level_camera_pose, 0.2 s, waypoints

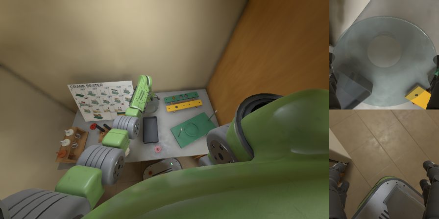R 312 1095 -168, 37 88 -29, -49 -8 -87, 126, tips 18 -74 147, 18 74 147, -18 74 147, -18 -74 147. L -119 743 472, 0 100 0, 66 0 75, 126, tips 18 87 139, 18 -87 139, -18 -87 139, -18 87 139. Base. Head -20 60. Camera 1660, 0 87 50, 100 0 0
R578774208537588471451492413126t500500500i500500500m500500500r500500500 L470686368500600500566500575126t500500500i500500500m500500500r500500500 B500500500 E500500

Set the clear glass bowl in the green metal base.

R578774208537588471450493414126 L470686368500600500567500574126t500488508i500513508m500513508r500487508
